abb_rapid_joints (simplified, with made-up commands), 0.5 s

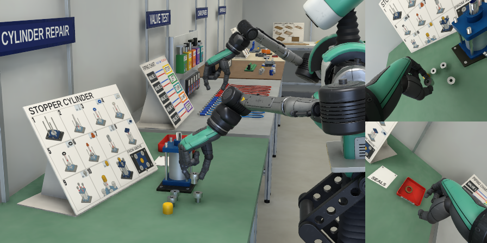R joints 46 74 -18 128 69 -89 42, 443 -291 231, 0 0 -100, 100 -1 0, 22, tips 15 22 124, 15 73 126, 7 44 74, -10 40 66, -21 39 59. L joints 102 88 -106 138 49 -65 66, 414 274 92, 1 0 -100, -99 -10 -1, 10, tips 15 -29 124, 16 -63 125, 6 -44 67, -10 -40 59, -21 -39 53. Torso joints 269. Base. Camera 178 1563 525, 20 -96 -22, -98 -20 0
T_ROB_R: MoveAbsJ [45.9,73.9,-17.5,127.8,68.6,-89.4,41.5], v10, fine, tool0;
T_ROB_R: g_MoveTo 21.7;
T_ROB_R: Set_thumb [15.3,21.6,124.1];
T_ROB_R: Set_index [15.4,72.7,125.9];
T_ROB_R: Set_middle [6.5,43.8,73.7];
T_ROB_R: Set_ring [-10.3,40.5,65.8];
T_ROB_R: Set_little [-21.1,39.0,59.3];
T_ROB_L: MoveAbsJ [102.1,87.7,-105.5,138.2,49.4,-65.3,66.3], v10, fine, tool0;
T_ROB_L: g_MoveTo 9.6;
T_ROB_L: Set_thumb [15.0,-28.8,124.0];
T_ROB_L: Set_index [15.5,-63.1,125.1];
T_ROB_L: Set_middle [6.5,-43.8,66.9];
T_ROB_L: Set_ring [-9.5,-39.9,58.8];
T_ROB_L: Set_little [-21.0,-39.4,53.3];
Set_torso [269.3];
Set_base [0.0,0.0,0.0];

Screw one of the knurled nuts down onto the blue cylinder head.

T_ROB_R: MoveAbsJ [46.1,73.9,-17.3,127.9,68.9,-89.6,41.6], v10, fine, tool0;
T_ROB_R: Set_thumb [15.1,21.1,124.1];
T_ROB_R: Set_index [15.4,71.8,125.9];
T_ROB_R: Set_middle [6.5,44.0,73.6];
T_ROB_R: Set_ring [-10.4,40.6,65.0];
T_ROB_R: Set_little [-21.1,39.7,58.5];
T_ROB_L: MoveAbsJ [113.1,52.4,-101.3,122.1,67.0,-103.4,114.4], v300, fine, tool0;
T_ROB_L: g_MoveTo 0.0;
T_ROB_L: Set_thumb [15.9,-40.1,121.1];
T_ROB_L: Set_index [17.2,-52.1,122.0];
T_ROB_L: Set_middle [6.6,-44.8,62.6];
T_ROB_L: Set_ring [-10.5,-41.9,56.0];
T_ROB_L: Set_little [-21.3,-41.3,51.0];
Set_torso [267.8];
